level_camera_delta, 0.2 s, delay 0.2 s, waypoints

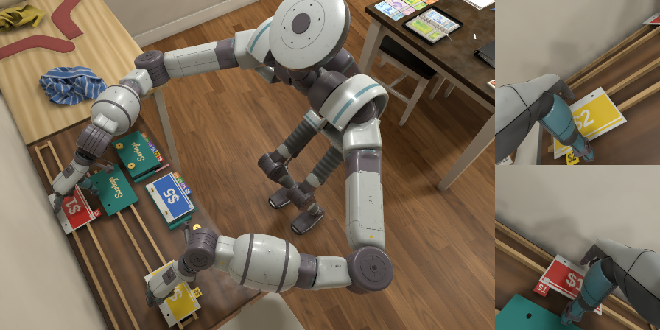R -572 1166 619, -12 99 -9, -80 -15 -58, 80, tips 22 -11 152, 21 125 154, 9 54 92. L -218 1181 323, 0 100 -1, 84 1 54, 83, tips 21 13 152, 21 -126 154, 9 -54 93. Camera 1218, 1 83 55, 100 -1 0

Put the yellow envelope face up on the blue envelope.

R500500500500500500485t500511501i500493501m500500500 L499512499500500500489t500492501i500508501m500500499
